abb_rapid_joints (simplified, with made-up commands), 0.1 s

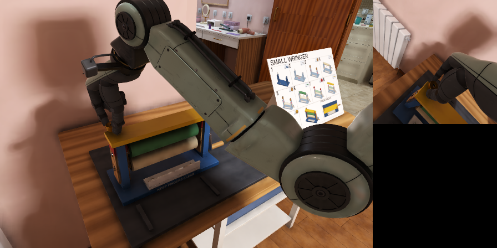R joints -25 30 95 -7 -87 9, 701 277 197, 0 0 -100, 97 25 0, 16, tips 21 31 149, 20 79 150, 8 54 86, -13 50 77. Torso joints 688. Base. Camera 219 388 474, 71 -48 -51, -55 -84 2
MoveAbsJ [-25.0,30.0,94.6,-6.6,-87.3,8.5], v10, fine, tool0;
g_MoveTo 16.3;
Set_thumb [21.3,30.8,149.1];
Set_index [20.3,78.7,150.4];
Set_middle [8.2,53.8,85.7];
Set_ring [-13.2,49.7,77.2];
Set_torso [688.2];
Set_base [0.0,0.0,0.0];

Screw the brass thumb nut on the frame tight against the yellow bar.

MoveAbsJ [-25.0,30.0,94.5,-6.6,-87.3,8.6], v10, fine, tool0;
g_MoveTo 20.0;
Set_thumb [13.3,28.8,149.1];
Set_index [27.4,80.1,150.5];
Set_middle [8.1,53.8,85.1];
Set_ring [-13.2,49.7,76.8];
